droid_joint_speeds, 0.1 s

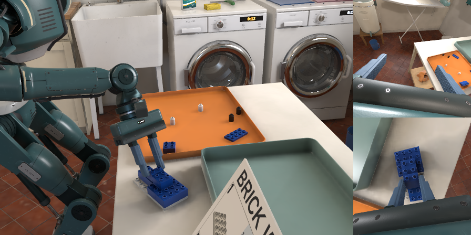R joints 42 79 -56 106 -130 76 86, 439 -499 50, 27 -38 -88, -81 -58 0, 30. L joints 5 97 25 131 -93 54 30, 442 282 379, 82 -29 -50, -35 -93 -4, 110. Torso joints 341. Base. Camera 494 -1158 510, 1 89 -46, 100 -3 -5

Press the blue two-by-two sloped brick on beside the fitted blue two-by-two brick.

[0.00, 0.00, 0.00, 0.00, 0.00, 0.00, 0.00, 1.00, 0.00, 0.00, 0.00, 0.00, 0.00, 0.00, 0.00, 0.00, 0.000, 0.000, 0.000, 0.00]
